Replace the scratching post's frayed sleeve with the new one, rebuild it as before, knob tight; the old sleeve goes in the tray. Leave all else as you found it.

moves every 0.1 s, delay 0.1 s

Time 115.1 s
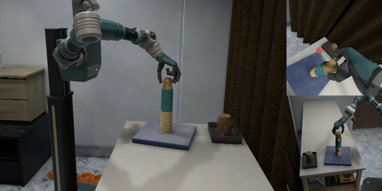C514 R530569588500600499596501527050t515514625i524579625m506579625r490539565l479539559e448509523

R500500500501457500500r500501501
R500500501500455500500
R499501501500454500500
R499501502500451500500
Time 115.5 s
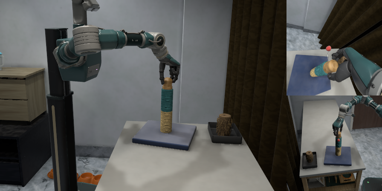C514 R530569588500600500564500577050t515514625i524579625m506579625r490540566l479539559e451521521

R499501502500447500500
R499500502500444500500e538516524
R499500502500442501500
R498500502499442500500
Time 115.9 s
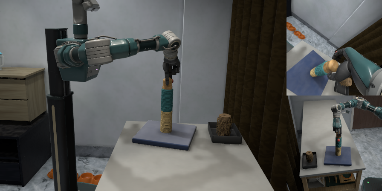C514 R530569588500600500506500600050t515514625i524579625m506579625r490540566l479539559e461528526

R498500502499442500500e539503541
R498500501499453500500
R499499501499473501500
hold
